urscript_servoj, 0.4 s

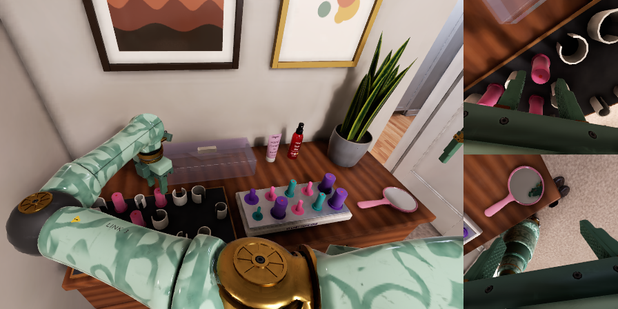R joints 100 55 -76 87 -141 140 159, 495 -355 250, 0 0 -100, 0 -100 0, 110. L joints 77 83 -76 95 120 -104 17, 401 520 95, 0 0 -100, -46 -89 0, 44. Torso joints 388. Base. Camera -56 275 638, 77 4 -64, 10 -99 6
servoj([1.7471, 0.9573, -1.3199, 1.5254, -2.4691, 2.4408, 2.7835]) # right
rq_move(0) # right
servoj([1.3370, 1.4521, -1.3277, 1.6550, 2.0952, -1.8185, 0.2897]) # left
rq_move(153) # left
set_torso([0.388])
set_base([0.000, 0.000, 0.0000])

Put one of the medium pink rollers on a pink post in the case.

servoj([1.2832, 1.4444, -1.3461, 1.6445, 2.0406, -1.7197, 0.2437]) # left
set_base([0.000, 0.000, -0.0002])
